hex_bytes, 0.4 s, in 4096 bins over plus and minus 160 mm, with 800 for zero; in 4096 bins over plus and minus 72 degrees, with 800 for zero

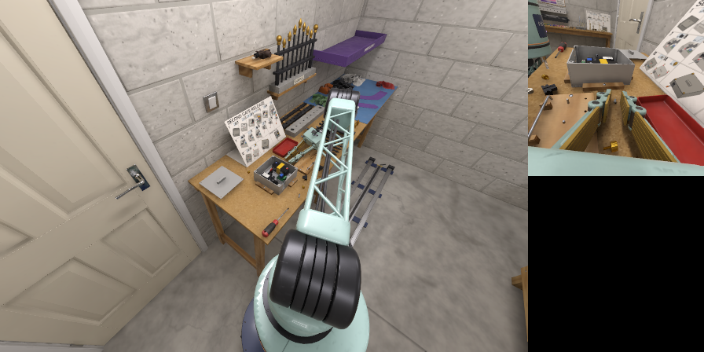R 167 808 903, -77 41 -49, -54 0 84, 24. Base. Head -51 47. Camera 1653, 0 73 68, 100 0 0

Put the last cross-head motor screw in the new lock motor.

7FF8047FD800806801FFF800800800800800
